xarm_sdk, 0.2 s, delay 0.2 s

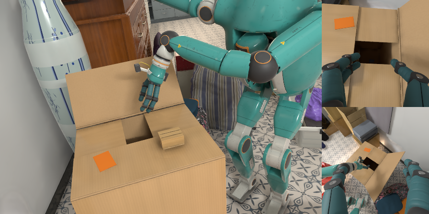R 406 -365 1229, 67 12 -73, 12 -99 -5, 126, tips 0 -75 146, 12 74 147, -12 74 147. L 544 -215 842, 45 -27 -85, -52 -86 0, 70, tips 0 44 146, 12 -43 147, -12 -43 147. Camera 1038 439 1259, -58 -66 -48, -69 71 -14
right.set_servo_cartesian([406.5, -364.8, 1228.8, -175.8, -42.8, 4.2])
right.set_gripper_position(850)
right.move_thumb(0.0, -74.9, 145.6)
right.move_index(11.5, 73.6, 146.7)
right.move_middle(-11.5, 73.6, 146.7)
left.set_servo_cartesian([543.9, -215.4, 841.6, 179.7, -31.7, -30.9])
left.set_gripper_position(472)
left.move_thumb(0.0, 44.3, 145.6)
left.move_index(11.5, -42.7, 146.6)
left.move_middle(-11.5, -42.8, 146.6)

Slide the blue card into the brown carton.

right.set_servo_cartesian([406.4, -364.9, 1228.9, -175.8, -42.8, 4.2])
left.set_servo_cartesian([519.3, -194.5, 891.6, 179.8, -31.4, -30.9])
left.set_gripper_position(488)
left.move_thumb(0.0, 45.4, 145.5)
left.move_index(11.5, -44.3, 146.5)
left.move_middle(-11.5, -44.4, 146.5)
